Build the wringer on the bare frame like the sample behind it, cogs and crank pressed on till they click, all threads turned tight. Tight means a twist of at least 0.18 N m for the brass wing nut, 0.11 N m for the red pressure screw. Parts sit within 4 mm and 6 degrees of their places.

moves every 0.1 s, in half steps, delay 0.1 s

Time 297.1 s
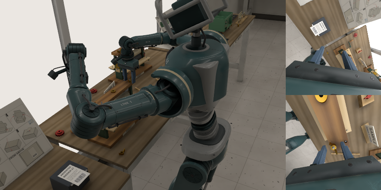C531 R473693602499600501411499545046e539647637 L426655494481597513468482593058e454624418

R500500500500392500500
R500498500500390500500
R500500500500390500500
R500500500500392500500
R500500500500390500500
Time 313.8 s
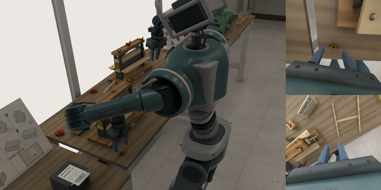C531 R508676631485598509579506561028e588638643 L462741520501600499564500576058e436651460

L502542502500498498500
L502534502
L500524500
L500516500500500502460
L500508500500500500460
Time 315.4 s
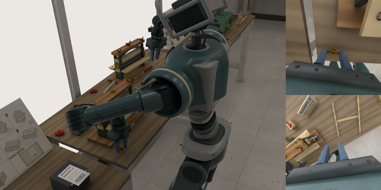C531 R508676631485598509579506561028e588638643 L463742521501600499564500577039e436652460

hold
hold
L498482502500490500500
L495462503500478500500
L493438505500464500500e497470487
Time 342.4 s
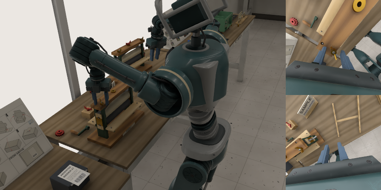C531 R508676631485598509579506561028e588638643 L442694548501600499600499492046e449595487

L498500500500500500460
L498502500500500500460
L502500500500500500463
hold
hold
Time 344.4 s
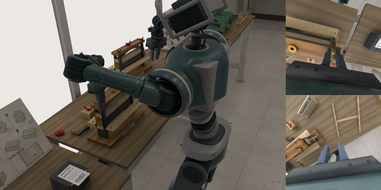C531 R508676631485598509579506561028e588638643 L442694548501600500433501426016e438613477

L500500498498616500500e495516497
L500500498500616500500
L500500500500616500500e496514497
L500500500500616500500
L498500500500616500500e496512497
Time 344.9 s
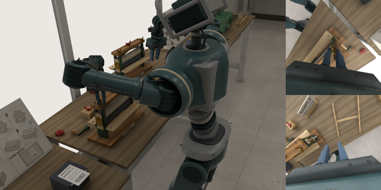C531 R508676631485598509579506561028e588639643 L442694548501600500403501526016e437618476

L498500500498618500500
L498500500498616500500
L498500500500616500500e498510500
L498500500500616500500
L498500502500604500500
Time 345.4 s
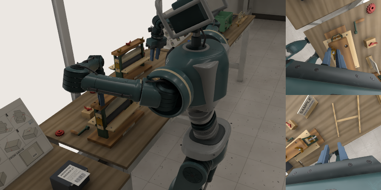C531 R508676631485598509579506561028e588639643 L442694548502600499479501598016e436621475

L498500502500564500500
hold
hold
L498500502500508500500e502492502
L498500502500548500500e500498500
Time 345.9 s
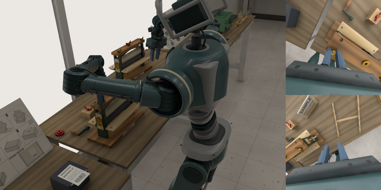C531 R508676631485598509579506561028e588638643 L442694547502600499519500598016e436622475

L498500502500592500500
L500500502502610500500e498508498
L500500502502614500500
L499500504500618500500e498508498
L499500504500608500500
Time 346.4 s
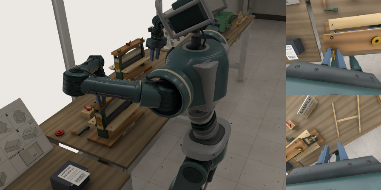C531 R508676631485598509579506561028e588638643 L442694547501600499588499547016e435624475

L499500504500568500500
L499500504502524500530
hold
hold
hold
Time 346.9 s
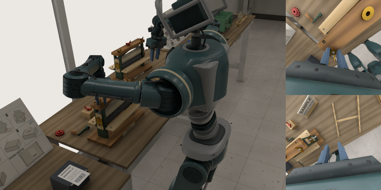C531 R508676631485598509579506561028e588638643 L441694548501600500600499507032e435625475

hold
hold
L500500500500492500500
L500500500500454500500e502490502
L500500498500414500500
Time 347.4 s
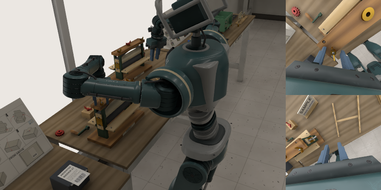C531 R508676631485598509579506561028e588638643 L442694548501600500599499514046e435625475

L500500500500396500500e502490502
L500500500500392500500
L500498500500390500500e502490500
L500500498500388500500
L500500500500390500500e502488498
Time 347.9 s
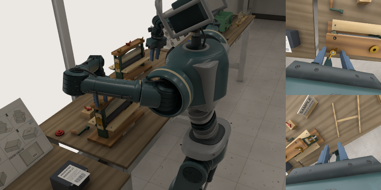C531 R508676631485598509579506561028e588638643 L442694548501600499542500591046e435622475

L500500500500392500500
L500500500500392500500e503488505
L500500500500390500500
L500500498500392500500e504488503
L500500498500392500500
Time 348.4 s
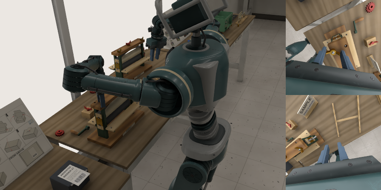C531 R508676631485598509579506561028e588639643 L442694548502600500443501582046e436619475

L500500500500390500500e504486503
L500500500500392500500
L500500500500392500500
L500500500500390500500e505484505
L500500500500392500500
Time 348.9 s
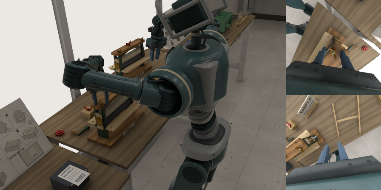C531 R508676631485598509579506561028e588638643 L442694547502600500400502494046e437616476

L500500500500390500500
L500500500500390500500e507482507
L500500500500392500500
L500498500500392500500
L500500500500392500500e509480508
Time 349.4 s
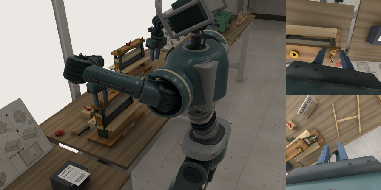C531 R508676631485598509579506561028e588638643 L442694548501600500454500411046e439612478

L500500500500390500500
L500500500500390502500
L500500500500390502500e510478510
L500500500500390500500
L500498502502392500500e512476511
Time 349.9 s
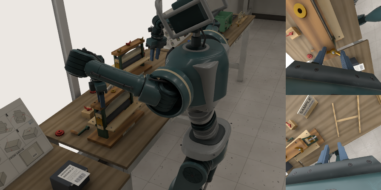C531 R508676631485598509579506561028e588638643 L442694548501600499554499416046e441606480

L500500500500400500500
L500500500500438500500
L500500500500478500460
L500500500500498500460
L500500500500500500460
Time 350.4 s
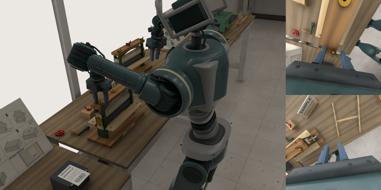C531 R508676631485598509579506561028e588638643 L442694548501600499592499460037e443603482

hold
hold
hold
L498500500500508500500
L498500500500544500500
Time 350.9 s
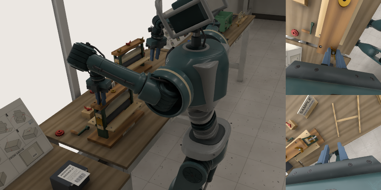C531 R508676631485598509579506561028e588638643 L442694548501600499591499459016e443603482

L500500500500580500500e493514493
L500500500500598500500
L500500500500600500500
L500500500500602500500e490518490
L500500500500594500500
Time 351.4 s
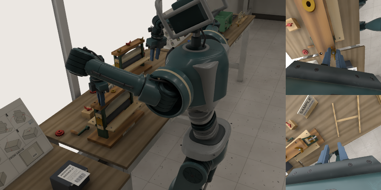C531 R508676631485598509579506561028e588638643 L442694548501600500536499407016e440608479

L500500500500558500500
L500500500500520500500
hold
hold
L500500500500542500500e498504498
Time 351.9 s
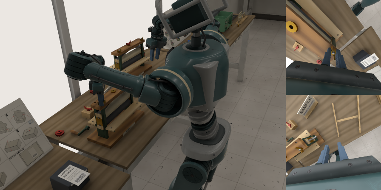C531 R508676631485598509579506561028e588638643 L442694548501600500500500400016e439610478

L500500500500578500500
L500500500500558500500
hold
hold
hold
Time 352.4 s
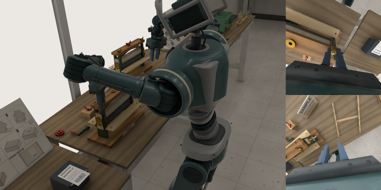C531 R508676631485598509579506561028e588638643 L442694548501600500463500407016e439612478

L500500500500546500507e498504500
L500500500498592500500
L500500500498606500500e495516497
L500500500500598498500
L500500500500562500500
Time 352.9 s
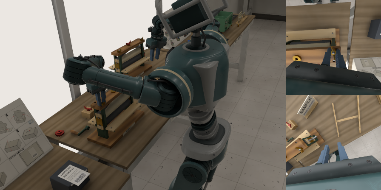C531 R508676631485598509579506561028e588638643 L442694548501600500416501446016e438615476

L500500500500524500500
L500500500500506500507
hold
hold
hold
L500500500500520500500
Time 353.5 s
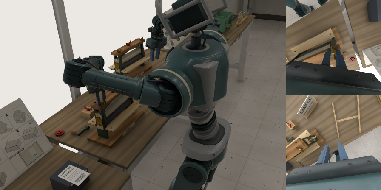C531 R508676631485598509579506561028e588638643 L442694548501600500407501463017e437615476

L500500500500538500500e500500500
L500500500500530500500
hold
L500500500500504500507
hold
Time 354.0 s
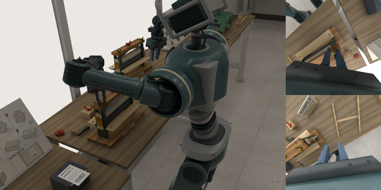C531 R508676631485598509579506561028e588638643 L442694548501600500402501480017e437616476

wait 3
L500500500500512500500
L500500500500520500500
L500500500500516500500
hold
hold
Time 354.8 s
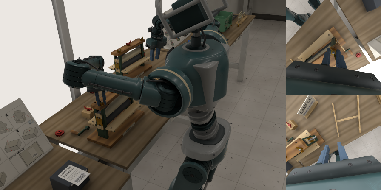C531 R508676631485598509579506561028e588638643 L442694548501600500401501488017e437616476

L500500500500504500511
hold
hold
hold
L500498500
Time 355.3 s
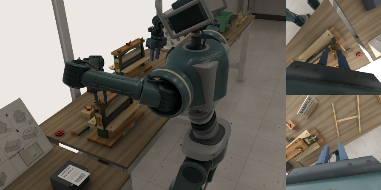C531 R508676631485598509579506561028e588638643 L442694548501600500401501490028e437616476

L500482500
L500464500
L500460500
L500466498500502500500
L497472487500510500500
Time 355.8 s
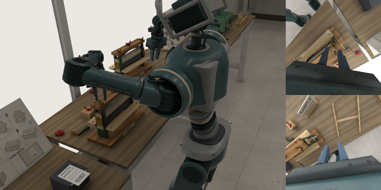C531 R508676631485598509579506561028e588638643 L442686547501600500400501490028e438613474

L491476474500518502500e504484470
L486474456501530504500
L484468440501542504500
L477470422501554506500
L474476409502566509500
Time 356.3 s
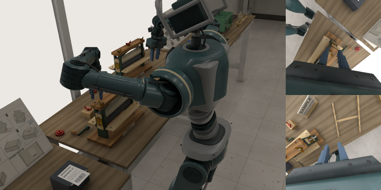C531 R508676631485598509579506561028e588638643 L438678534498600502403497524028e439611458

L471488400500572510500e521518388
L469496394498576512500e529524386
L470500396498574512500e536534391
L472500407498568512500e543536401
L476500420496560511500
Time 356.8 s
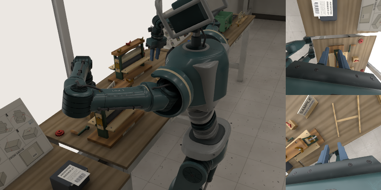C531 R508676631485598509579506561028e588638643 L430677506490599507440488579028e448619428

L481500435496548509500
L487500454497534505500
L492500470497522504500
L495500485497512504500
L497500493500506502500
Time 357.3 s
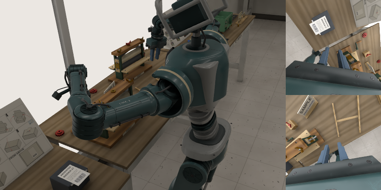C531 R508676631485598509579506561028e588639643 L426677494487599509467487593028e454625418

L498500498
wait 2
L500500500
hold
B499499506
B498496516
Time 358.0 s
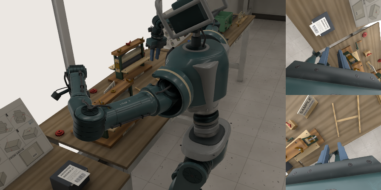C531 R508676631485598509579506561028e588639643 L426677494487599509467487594028e455626417

B497494528
B496492538
B495490548
B494488557
B494486564
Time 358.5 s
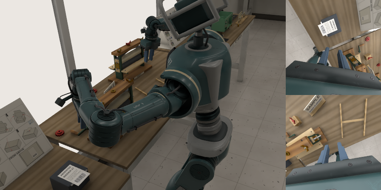C531 R496676627484598507570506571028e570639650 L434677479485599507455487588028e476626406

B493485569
B493485573
B493484576
B492483578
B492484577
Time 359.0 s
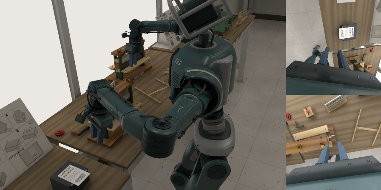C531 R474676613483598503548506588028e538639656 L454677454484599503432487572028e516626395

B493485572
B494485569
B494487563
B494489556
B495490547
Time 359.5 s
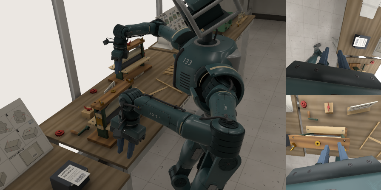C531 R458676596483598498525506597028e514639653 L478677437484599499417487554028e548626394

B496492538
B497494527
B498497516
hold
hold
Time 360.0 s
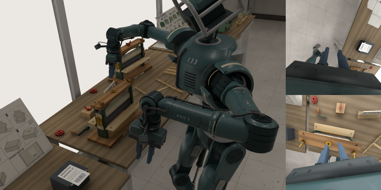C531 R452676585483598496512506599028e499639650 L492677430484599497410487542028e567626397

hold
hold
hold
R475500513500506498510
R447500530499512494500
